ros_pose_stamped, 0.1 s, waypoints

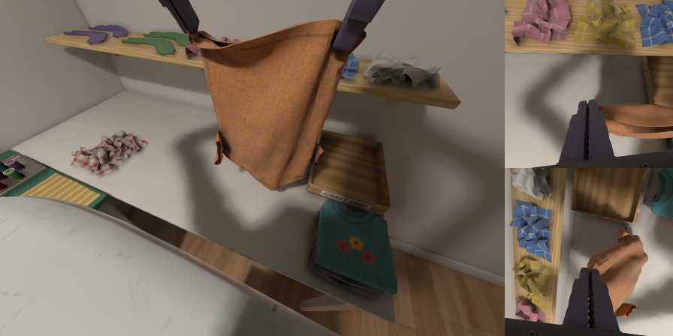R 436 29 1230, 53 16 -83, -84 -2 -54, 3. L 428 274 1230, 57 2 -82, 17 -98 10, 2. Base. Head 24 49. Camera 141 32 1281, 60 26 -76, 41 -91 0
right_pose: {position: {x: 0.4360, y: 0.0294, z: 1.2296}, orientation: {x: -0.700, y: 0.652, z: -0.148, w: 0.250}}
right_gripper: {position: 0.0027}
left_pose: {position: {x: 0.4285, y: 0.2737, z: 1.2296}, orientation: {x: 0.949, y: 0.095, z: 0.299, w: 0.021}}
left_gripper: {position: 0.0021}
base: {forward: 0.0000, left: 0.0000, turn_left: 0.000}
head: {pan: 0.418, tilt: 0.860}

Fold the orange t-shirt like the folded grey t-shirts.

right_pose: {position: {x: 0.4364, y: 0.0307, z: 1.2306}, orientation: {x: -0.700, y: 0.652, z: -0.148, w: 0.251}}
right_gripper: {position: 0.0005}
left_pose: {position: {x: 0.4279, y: 0.2746, z: 1.2296}, orientation: {x: 0.948, y: 0.097, z: 0.301, w: 0.022}}
left_gripper: {position: 0.0000}
base: {forward: 0.0000, left: 0.0000, turn_left: 0.164}
head: {pan: 0.415, tilt: 0.860}
